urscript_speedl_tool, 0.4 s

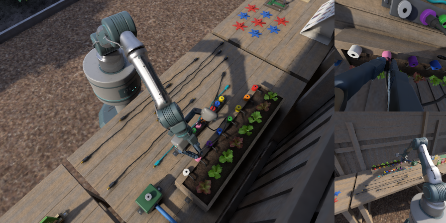R 125 864 309, 48 84 -26, 65 -14 75, 12. Base. Camera 987, -1 86 51, 100 1 0

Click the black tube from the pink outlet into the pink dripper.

speedl(in_tool([0.032, -0.005, 0.043, 0.11, 0.09, -0.06]), a=5)
rq_move(244)
set_base([0.000, 0.000, 0.000])
